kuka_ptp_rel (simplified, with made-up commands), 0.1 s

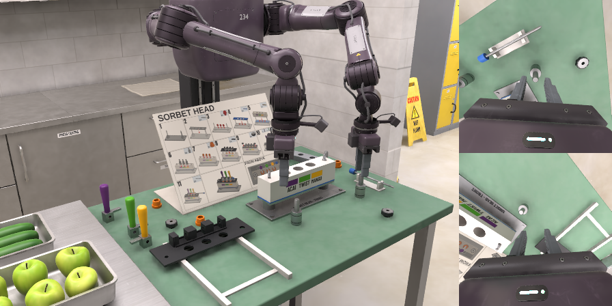R joints 97 24 -114 70 -72 12 -89, 583 -174 151, 0 0 -100, 71 -70 0, 36. L joints 94 16 -125 67 -60 16 24, 578 139 89, 0 0 -100, 86 -50 0, 36. Torso joints 853. Base. Camera 1336 -859 604, -77 53 -36, 57 82 -2

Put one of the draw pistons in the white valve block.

R: PTP_REL {A1 0.01, A2 0.03, A3 0.01, A4 0.05, A5 0.00, A6 -0.02, A7 0.02}
L: PTP_REL {A1 -0.87, A2 -0.35, A3 -0.17, A4 -0.81, A5 0.52, A6 -0.22, A7 -0.18}
